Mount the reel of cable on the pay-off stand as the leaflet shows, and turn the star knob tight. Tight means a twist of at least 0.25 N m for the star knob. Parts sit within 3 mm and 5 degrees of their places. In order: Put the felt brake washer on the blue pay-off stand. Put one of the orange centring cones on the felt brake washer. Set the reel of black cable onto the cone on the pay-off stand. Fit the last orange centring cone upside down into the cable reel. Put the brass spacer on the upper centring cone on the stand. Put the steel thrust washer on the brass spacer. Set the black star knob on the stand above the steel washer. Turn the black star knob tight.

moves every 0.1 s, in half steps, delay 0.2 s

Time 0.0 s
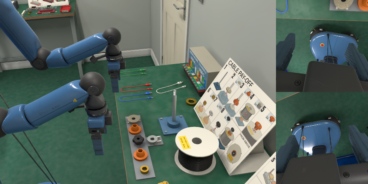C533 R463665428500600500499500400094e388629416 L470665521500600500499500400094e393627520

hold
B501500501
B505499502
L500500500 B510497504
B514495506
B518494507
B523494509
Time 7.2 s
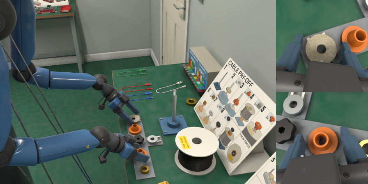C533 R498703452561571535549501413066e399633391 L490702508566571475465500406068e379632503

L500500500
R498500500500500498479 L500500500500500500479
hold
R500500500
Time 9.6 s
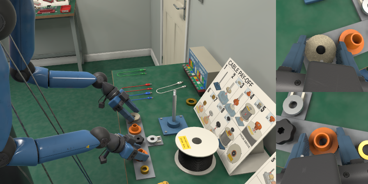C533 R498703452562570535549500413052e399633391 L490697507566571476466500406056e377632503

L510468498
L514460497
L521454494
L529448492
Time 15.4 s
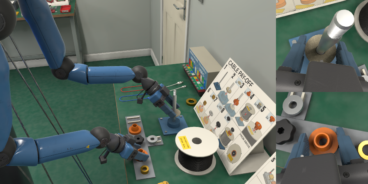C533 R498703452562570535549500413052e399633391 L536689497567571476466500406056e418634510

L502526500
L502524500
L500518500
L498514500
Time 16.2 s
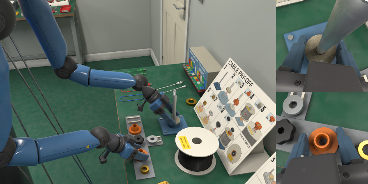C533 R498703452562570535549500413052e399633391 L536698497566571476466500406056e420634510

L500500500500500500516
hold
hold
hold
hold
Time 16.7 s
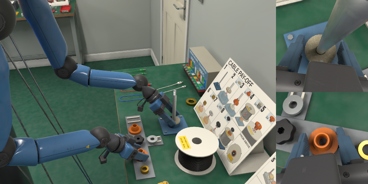C533 R498703452562570535549500413052e399633391 L536698497566571476466500406072e420634510

hold
R500498500 L496496501
R500494500 L492490500
R500488500 L484486503
R500482500 L479482506
R500478500 L475480509
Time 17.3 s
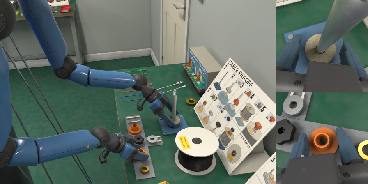C533 R498702452562570535549500413052e399633390 L534696497566571476466500406072e417634510

R498476502 L471480510
R500474502 L473482510
R502472502 L475484509
R505472503 L478486511498500500500
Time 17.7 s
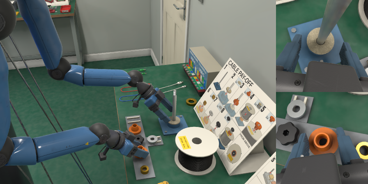C533 R498697453562570535549500413052e397632390 L529692499566571476466500406072e411635510

R505472505 L479486515496498501500
R506468509 L477486517492496500500
R508464511 L475486518487494499500
R514460516 L473486518485492499500
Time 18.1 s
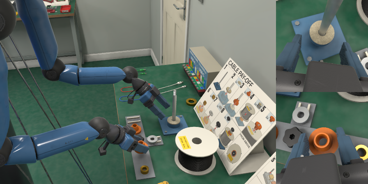C533 R499691453562570535549500413052e397632389 L524689502566570475467498406072e405635510

R519454521 L473486518482490500500
R524450528 L474486520479488498500
R527448533 L476486523477488499463
R530444537 L477486525475486499500
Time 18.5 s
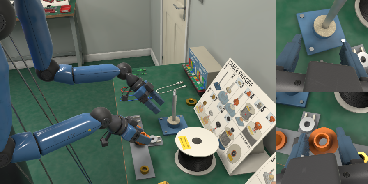C533 R502682457562570535549500413052e401633391 L518686506569567471473486405072e399635509

R529444539 L477486525473486499500
R529448541 L477486525473486499500
R529450543 L477486525473486498500
R529452543 L478488523473486498500
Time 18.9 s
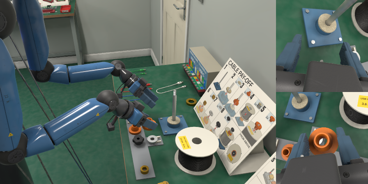C533 R509670465562570535549500413052e410635397 L512683512572560466483468407058e395635507

R529456543 L481490525473486499500
R531464540 L482492522475486499500
R530470537 L482492522475486499500
R531476539 L481492518477488499500
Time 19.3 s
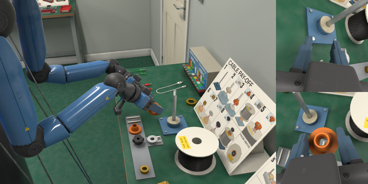C533 R515660475562570535549500413052e420635405 L508680518577552462492449414035e392635504

R533480542 L485490515482490500500
R534484544 L488490513484492499500
R534486546 L490492510485492499500
R534488546 L493496508492494500500
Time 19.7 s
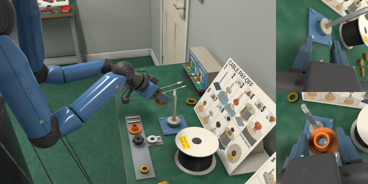C533 R523655484562570535549500413052e429634413 L504678522580545461499436423035e391634502

R533488542 L495498505496498499500
R528492535
R523494530 L500500502498500500500
R517498521
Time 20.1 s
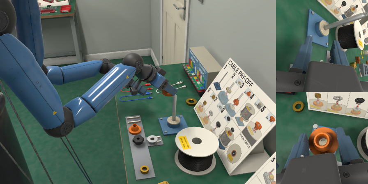C533 R530652493562570535549500413052e437631421 L503677523582542461501431427035e391634502

R513502514
R511506512
R509508512
R506506509
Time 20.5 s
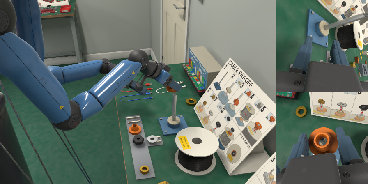C533 R534653498562570535549500413052e441630424 L503677523582542461501431428035e391634502

R503504504
hold
R500500500
hold
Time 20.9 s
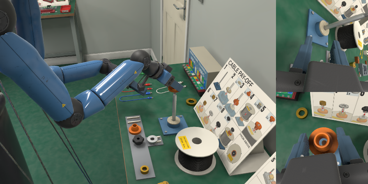C533 R535654499562570535549500413052e441629425 L503677523582542461501431428035e391634502

hold
R500502500
hold
R498504498
R498506498
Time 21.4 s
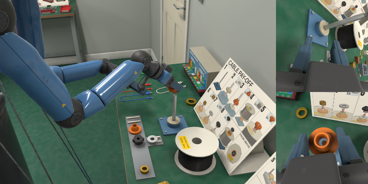C533 R536654499562570535549500413052e442629425 L503677523582542461501431428035e391634502

R500508500
R500508500
R500510500
R498514500
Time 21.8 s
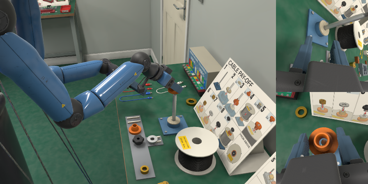C533 R535656499562570535549500413052e441629425 L503677523582542461501431428035e391634502

R498518500
R498520500
R498520500
R500522500
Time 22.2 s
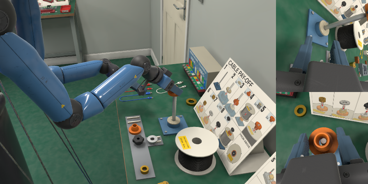C533 R535660499562570535549500413052e441630425 L503677523582542461501431428035e391634502

R502524500
R500524498
R500524498
R500524498
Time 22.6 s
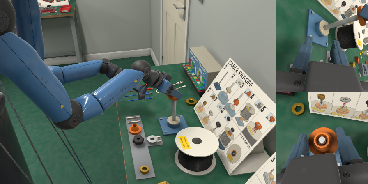C533 R536665499562570535549500413052e440630424 L503677523582542461501431428035e391634502

R500526500
R500530502
R500530500
R500530498
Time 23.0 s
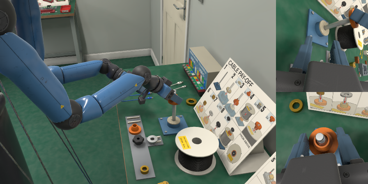C533 R536671499562570535549500413052e441630424 L503677523582542461501431428035e391634502

R500534498
R498536498
R498536498
R498536500
